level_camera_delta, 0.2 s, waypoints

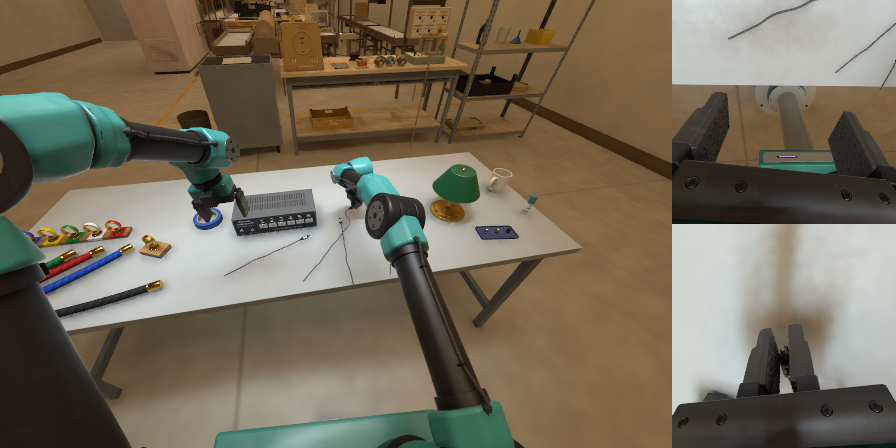R 89 676 840, 0 98 17, 65 14 -75, 13. L -302 449 519, 12 99 2, 99 -12 8, 94. Camera 1506, 0 69 72, 100 0 0

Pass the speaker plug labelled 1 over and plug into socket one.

R482468474502489504488 L536509513504501482460
